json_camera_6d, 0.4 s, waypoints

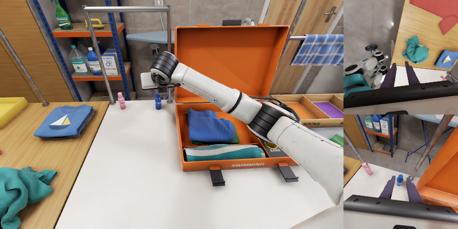R -57 -102 668, -15 9 98, 98 -13 16, 38. L -440 173 183, 18 58 79, -42 -68 60, 31. Base. Head -24 40. Camera 1272, 0 -77 -64
{"right": {"position": [-0.057, -0.102, 0.668], "rotation": [-0.144, -0.987, 0.071, 0.978, -0.131, 0.160], "gripper": 0.038}, "left": {"position": [-0.440, 0.173, 0.183], "rotation": [-0.888, 0.443, -0.125, -0.424, -0.682, 0.595], "gripper": 0.031}, "base": [0.000, 0.000, 0.000], "head": [-0.420, 0.699]}

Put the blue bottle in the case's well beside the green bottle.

{"right": {"position": [-0.063, -0.097, 0.712], "rotation": [-0.144, -0.987, 0.074, 0.979, -0.131, 0.158], "gripper": 0.035}, "left": {"position": [-0.440, 0.173, 0.183], "rotation": [-0.888, 0.443, -0.125, -0.424, -0.682, 0.595], "gripper": 0.031}, "base": [0.000, 0.000, 0.000], "head": [-0.420, 0.699]}
